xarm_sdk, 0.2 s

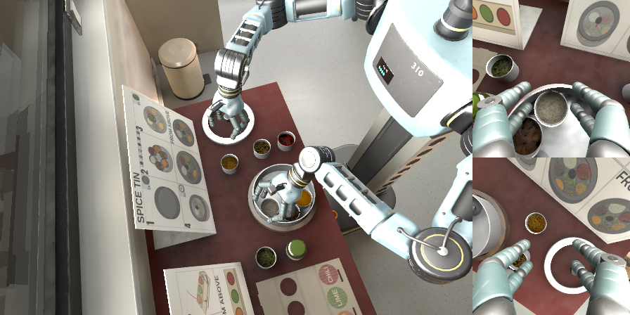R 552 -124 146, 20 14 -97, 56 -83 0, 61, tips 19 -38 131, 19 38 131, -19 39 131, -19 -38 131. L 522 135 73, 62 11 -78, 18 -98 0, 60, tips 19 38 131, 19 -38 131, -19 -38 131, -19 39 131. Base. Camera 632 345 910, -8 -42 -90, -94 33 -7
right.set_servo_cartesian([551.9, -123.8, 146.1, -179.8, -14.3, 34.1])
right.set_gripper_position(461)
right.move_thumb(18.6, -38.4, 131.2)
right.move_index(18.6, 38.3, 131.0)
right.move_middle(-18.6, 38.7, 131.4)
right.move_ring(-18.6, -38.0, 130.5)
left.set_servo_cartesian([522.3, 135.3, 73.1, -179.9, -38.8, 10.4])
left.set_gripper_position(460)
left.move_thumb(18.6, 38.4, 130.9)
left.move_index(18.6, -38.2, 131.2)
left.move_middle(-18.6, -38.5, 131.2)
left.move_ring(-18.6, 38.5, 131.2)
base.move(0.0, 0.0, 0.0)

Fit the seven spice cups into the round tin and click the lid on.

right.set_servo_cartesian([551.9, -123.6, 146.2, -179.8, -14.3, 34.1])
right.set_gripper_position(463)
right.move_thumb(18.6, -38.2, 131.2)
right.move_index(18.6, 38.7, 131.0)
right.move_middle(-18.6, 37.9, 131.0)
right.move_ring(-18.6, -38.3, 130.5)
left.set_servo_cartesian([516.0, 128.9, 100.4, -180.2, -38.9, 8.5])
left.set_gripper_position(466)
left.move_thumb(18.6, 38.9, 130.9)
left.move_index(18.6, -38.6, 131.2)
left.move_middle(-18.6, -37.9, 131.1)
left.move_ring(-18.6, 38.6, 131.2)
base.move(-0.1, 0.1, 0.0)
